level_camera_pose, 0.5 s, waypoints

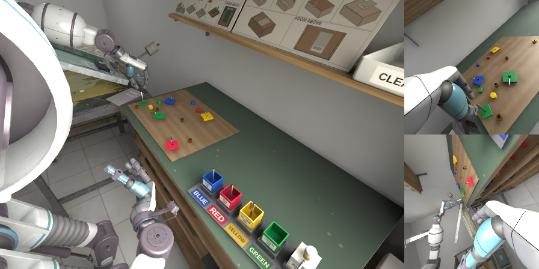R -229 488 434, -70 -50 51, 10 64 76, 119, tips 21 -14 152, 30 130 154, 6 130 154. L -306 500 1005, 0 100 0, -95 0 -31, 7, tips 22 -39 153, 24 -78 155, 9 -54 93. Base. Camera 1395, 2 63 78, 100 -3 0
R443622358430450551510564576119t500500500i500500500m500500500 L424625501500600500405500469007t500500500i500500500m500500500 B500500500

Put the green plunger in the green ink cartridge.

L424636501500600500405500468007t500499500
